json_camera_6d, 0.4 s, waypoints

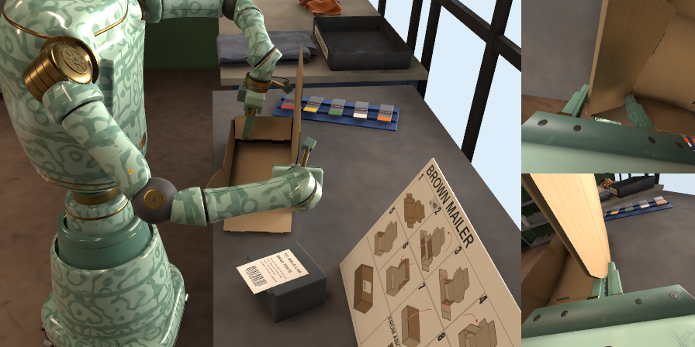R 83 -12 1323, 2 -21 98, 100 5 -1, 3. L -39 -131 1520, -23 81 54, -1 55 -83, 64. Base. Camera 794, 0 -83 -55
{"right": {"position": [0.083, -0.012, 1.323], "rotation": [0.044, -0.975, -0.216, 0.999, 0.048, -0.010], "gripper": 0.003}, "left": {"position": [-0.039, -0.131, 1.520], "rotation": [0.972, 0.199, 0.122, -0.009, 0.551, -0.834], "gripper": 0.064}, "base": [0.000, 0.000, 0.000]}

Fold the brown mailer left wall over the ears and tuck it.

{"right": {"position": [0.083, -0.012, 1.323], "rotation": [0.038, -0.978, -0.206, 0.999, 0.041, -0.007], "gripper": 0.000}, "left": {"position": [-0.037, -0.129, 1.520], "rotation": [0.971, 0.204, 0.127, -0.009, 0.556, -0.831], "gripper": 0.064}, "base": [0.000, 0.000, 0.000]}
